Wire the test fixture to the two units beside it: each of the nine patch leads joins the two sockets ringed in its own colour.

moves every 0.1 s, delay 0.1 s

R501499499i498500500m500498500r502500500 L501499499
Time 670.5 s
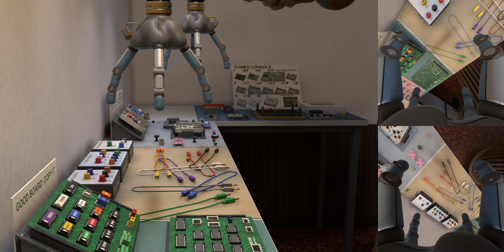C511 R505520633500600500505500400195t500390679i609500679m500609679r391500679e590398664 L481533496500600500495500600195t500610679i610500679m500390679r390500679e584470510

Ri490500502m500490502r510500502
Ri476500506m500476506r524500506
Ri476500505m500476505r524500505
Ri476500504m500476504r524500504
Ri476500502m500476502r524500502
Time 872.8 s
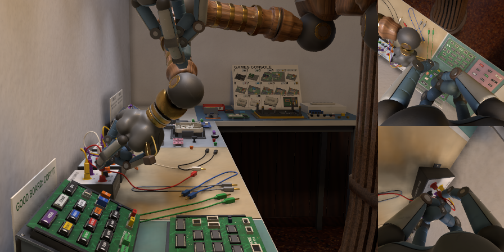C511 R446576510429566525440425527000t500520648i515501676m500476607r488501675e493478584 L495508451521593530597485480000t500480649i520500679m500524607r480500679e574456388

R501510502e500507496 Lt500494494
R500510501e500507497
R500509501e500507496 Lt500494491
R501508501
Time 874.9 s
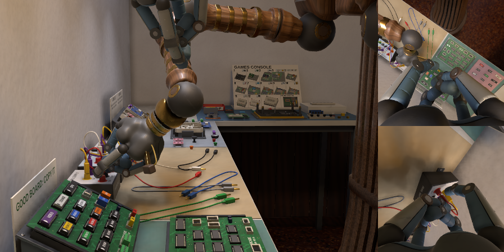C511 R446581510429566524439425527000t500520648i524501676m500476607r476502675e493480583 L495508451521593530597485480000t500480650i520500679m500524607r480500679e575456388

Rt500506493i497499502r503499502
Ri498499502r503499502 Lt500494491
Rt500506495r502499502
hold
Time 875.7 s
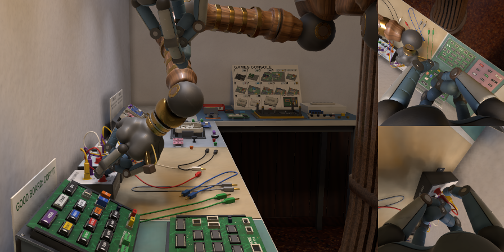C511 R446581511429566524439425527000t500520649i520500679m500476607r480500679e493480583 L495508451521593530597485480000t500480649i520500679m500524607r480500679e574456388

R500488501498500495500t500508488 Lt500494495
R498483502497501491500t500506492e499488513
R497484503496502486500t500505494
R496487503495502483500t500505495 Lt500494491
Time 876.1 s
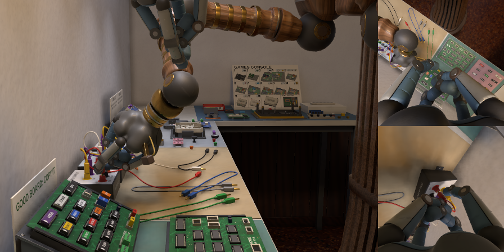C511 R445576511437574523432433530000t500521646i520500679m500476607r480500679e492476589 L495508451521593530597485480000t500480650i520500679m500524608r480500679e574456388

R495490502495502483500t500505495
R496493502495501485500t500505495 Lt500494491
R498495502496500488500t500506495e498504509
R499497502497500492500t500506495 Lt500494494
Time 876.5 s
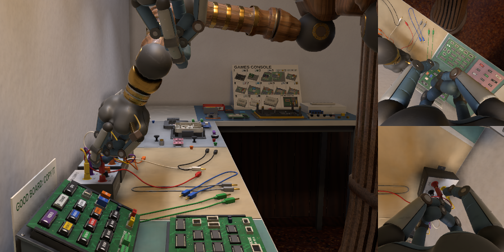C511 R444573511457588518419453536000t500520649i520500679m500475607r480500679e491477597 L494508451521593530597485480000t500480648i520500679m500524607r480500679e575456388

hold
R501499501 Lt500494495
Rt500506491
Lt500494494
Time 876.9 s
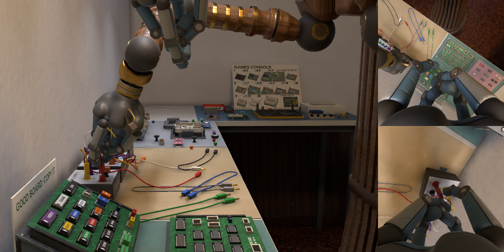C511 R444573511461591516417458536000t500520649i520500679m500476607r480500679e491477597 L495508451521593530597485480000t500480651i520500679m500524607r480500679e575456388

Ri485500494r516500494
Ri480500488r520500488 Lt500494491
Ri480500488r520500488
Ri481500487r519500487
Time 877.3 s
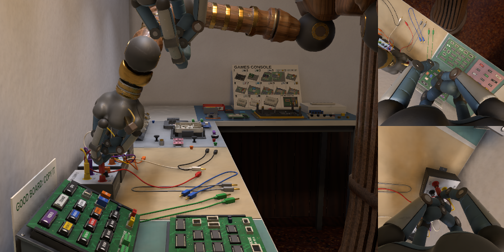C511 R444573511461591517417458536000t500520648i510500674m500476607r490500675e491477598 L494508451521593530597485480000t500480648i520500679m500524608r480500679e575456388

Rt500505495i481501487r519500487 Lt500494493
Rt500505496
Lt500494494
Lt500494494
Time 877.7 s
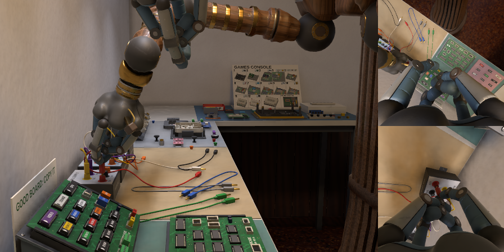C511 R444573511461591517417458536000t500520649i510499674m500476607r490499675e491477597 L494508451521593530597485480000t500480649i520500679m500524607r480500679e575456388

Rt500506492 Lt500494495
hold
hold
Lt500494491
hold
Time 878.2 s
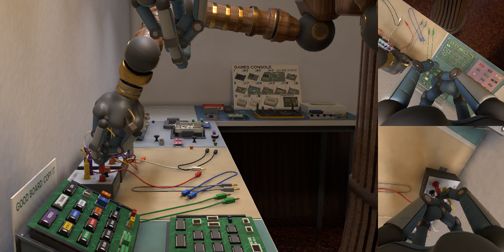C511 R444573511461591517417458536000t500521648i510500674m500476607r490500675e491477597 L494508451521593530597485480000t500480649i520500679m500524608r480500679e575456388

Lt500494491
hold
R501498501 Lt500494494
hold
Lt500494495
R501498501
Lt500494494
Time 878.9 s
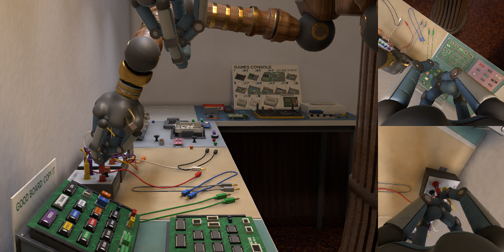C511 R444573511461591517417458536000t500520647i510500674m500476607r490500675e491477597 L494508451521593530597485480000t500480650i520500679m500524607r480500679e575456388

hold
R502504500 Lt500494491
R502511500
R503516500t500505494
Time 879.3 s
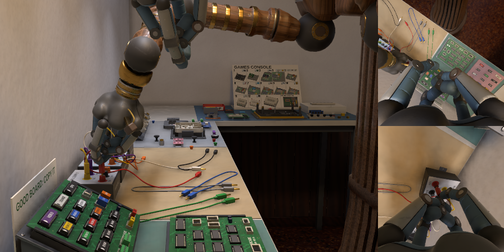C511 R444573511461590517417457536000t500521647i510501674m500476607r490501674e491478597 L495508451521593530597485480000t500480649i520500679m500524608r480500679e575456388

R502521500t500505496 Lt500494493
R502522500e499513492
R502526501500500499500t500505497e499514493 Lt500494494
R501529501e499517495 Lt500494494
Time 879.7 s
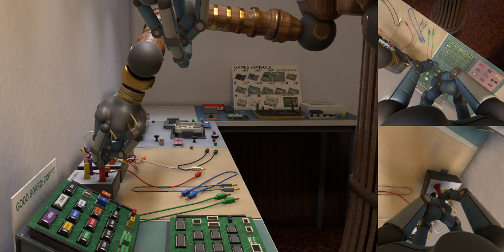C511 R445576510460590517418456536000t500521647i509506673m500476606r489506673e491479595 L495508451521593530597485480000t500480649i520500679m500524607r480500679e574456388

R500531502t500505494e499517496 Lt500494495
Re499516499
hold
R496518504 Lt500494491
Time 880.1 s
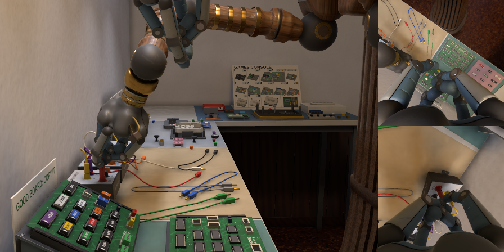C511 R446577510459589518418455536000t500521646i508511671m500476607r488512672e491480594 L495508451521593530597485480000t500480650i520500679m500524608r480500679e574457388

R495507505
R495500505 Lt500494491
R496496504t500506495
R499497503
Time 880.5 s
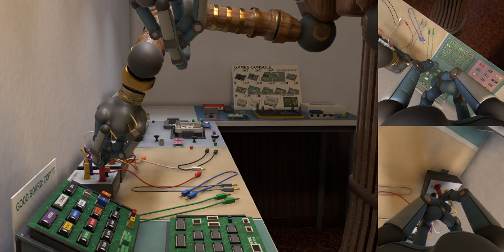C511 R444575511461590517417457536000t500520648i509503673m500475606r489503673e491479596 L494509451521593530597484480000t500480648i520500679m500524607r480500679e574457388

Rt500506495i482500488r519499488 Lt500494494
R501499501t500506494i481502487 Lt500494495
Rt500506492 Lt500494495
Rt500506491i500500498r502500497
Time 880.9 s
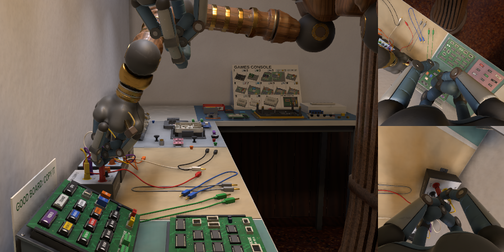C511 R444575511461590517417457536000t500520650i509501674m500476607r490501674e491479597 L495508451521593530597485480000t500480650i520500679m500524607r480500679e575456388

Ri510500500r490500500
Ri510500501 Lt500494491
Ri510500500r490500500
Rt500506494i509500503r491499503
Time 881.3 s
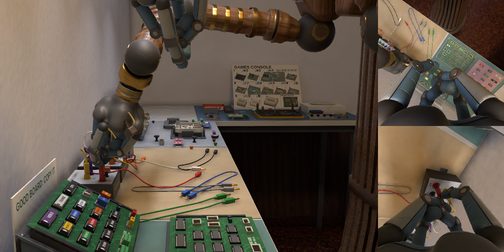C511 R444575511461591517417458536000t500520648i517501674m500476607r482501674e491479597 L494508451521593530597485480000t500480649i520500679m500524608r480500679e575456388

Rt500506495i503499504r497499504 Lt500494493
Ri498499503r503499503
Rt500505495i496499502 Lt500494494
Ri498500501r503500501 Lt500494494
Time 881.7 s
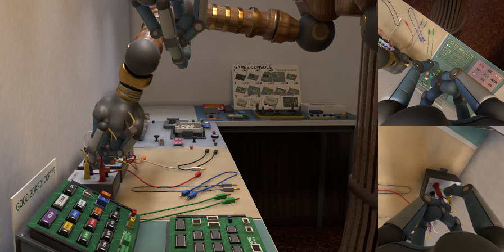C511 R444574511461591517417458536000t500520650i521500677m500476607r478500677e491479597 L495508451521593530597485480000t500480649i520500679m500524607r480500679e575456388

Rt500506492 Lt500494495
Rt500506491
Ri500500501r500500501
Rt500506493 Lt500494491
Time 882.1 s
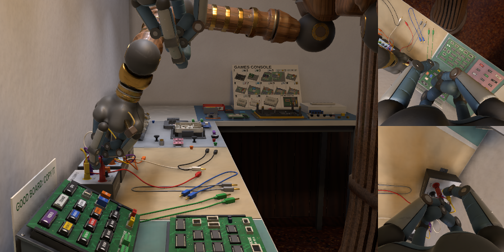C511 R444575511461591517417458536000t500520647i520500679m500476607r480500679e491479597 L494508451521593530597485480000t500480650i520500679m500524608r480500679e575456388

R502499501
R508495498499500499500t500506494e501496497 Lt500494491
R516489494499500498500t500505495
R524481492498500494500 Lt500494494
R529476491496499489500t500506495
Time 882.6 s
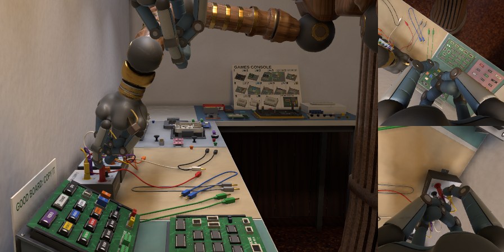C511 R449572509463592516416460537000t500520649i520500679m500475607r480500679e491476597 L494508451521593530597485480000t500480648i520500679m500524607r480500679e575456388

R526479498495495487500t500506494 Lt500494495
R523487507495491487500t500506492e498501523
R520494513495487487500t500506491e498504527 Lt500494494
R518498515496485487500
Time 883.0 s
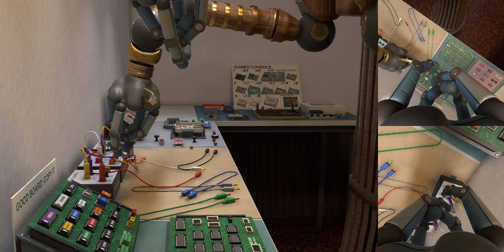C511 R460564508480598506407479530000t500520649i520500679m500476607r480500679e491475607 L494508451521593530597485480000t500480650i520500679m500524608r480500679e574456388

R516501516498485488500 Lt500494491
R515501517499485489500
R515502518499485489500t500506494
R515504518500484490500t500506495 Lt500494493
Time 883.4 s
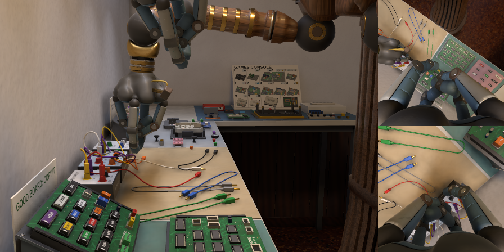C511 R468565515496600500400496507000t500520648i520500679m500476607r480500679e491480618 L494508451521593530597485480000t500480648i520500679m500524607r480500679e575456388

R514504517501484490500e500511511
R514505517501484490500t500506495e500509508 Lt500494494
R514505517502484490500t500506494 Lt500494494
R514505517502485490500t500506491 Lt500494495
